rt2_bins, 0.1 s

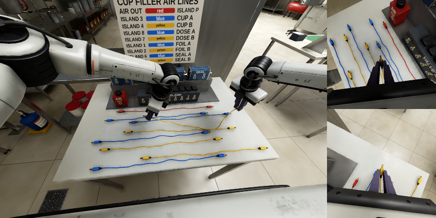R 487 -440 931, 12 -32 -94, -94 -34 0, 13. L 473 32 931, 12 32 -94, 94 -34 0, 13. Base. Head -5 50. Camera 147 -7 1368, 64 -6 -77, -9 -100 0

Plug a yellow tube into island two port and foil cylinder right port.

0 132 136 136 128 128 137 255 129 128 136 128 128 119 255 128 128 128 128 128
